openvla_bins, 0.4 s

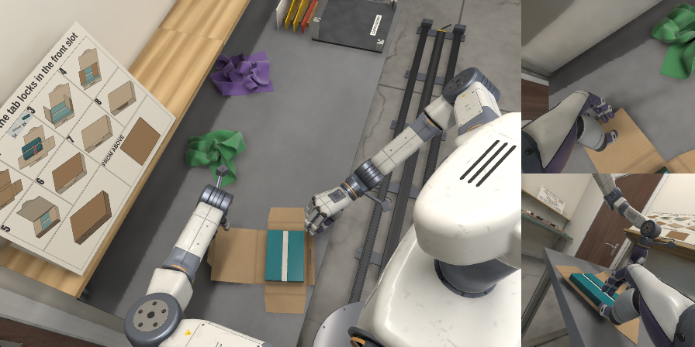R 158 163 1139, -41 77 49, -76 1 -65, 20, tips 15 29 124, 24 64 125, 6 64 125, -10 40 66, -21 39 60. L -116 153 1126, 42 47 78, 90 -7 -44, 21, tips 15 -29 124, 24 -65 125, 6 -64 125, -10 -40 66, -21 -39 60. Base. Camera 1132, -9 -50 -86

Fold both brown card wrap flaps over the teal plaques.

130 107 139 129 91 96 53 128 128 128 128 128 128 128 128 128 128 128 128 128 128 128 135 153 115 153 112 177 56 128 128 128 128 128 128 128 128 128 128 128 128 128 128 128 128 128 128
